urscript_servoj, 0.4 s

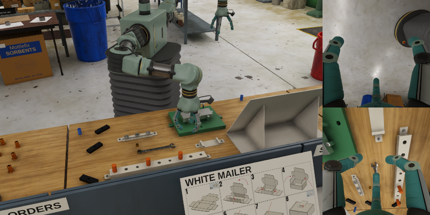R joints 115 75 -123 89 -113 98 -106, 433 -535 106, 0 1 -100, -4 -100 -1, 54, tips 0 -42 147, 27 16 147, -27 15 147. L joints -10 120 5 106 -90 91 -100, 375 476 235, 0 0 -100, 0 -100 0, 142, tips 0 82 147, 71 -41 147, -71 -41 147. Torso joints 370. Base. Camera 684 -1477 788, -31 80 -52, 94 35 -3
servoj([2.0083, 1.3101, -2.1387, 1.5504, -1.9746, 1.7184, -1.8578]) # right
rq_move(159) # right
set_thumb([0.000, -0.042, 0.147]) # right
set_index([0.027, 0.016, 0.147]) # right
set_middle([-0.027, 0.015, 0.147]) # right
servoj([-0.1749, 2.1001, 0.0916, 1.8533, -1.5622, 1.5943, -1.7466]) # left
rq_move(0) # left
set_thumb([0.000, 0.082, 0.147]) # left
set_index([0.071, -0.041, 0.147]) # left
set_middle([-0.071, -0.041, 0.147]) # left
set_torso([0.370])
set_base([0.000, 0.000, 0.0000])

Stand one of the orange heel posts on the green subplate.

servoj([1.9481, 1.3033, -2.1246, 1.2515, -1.9390, 1.7086, -1.8436]) # right
rq_move(202) # right
set_thumb([0.000, -0.025, 0.146]) # right
set_index([0.017, 0.010, 0.145]) # right
set_middle([-0.018, 0.010, 0.145]) # right
set_base([0.000, 0.000, 0.0001])
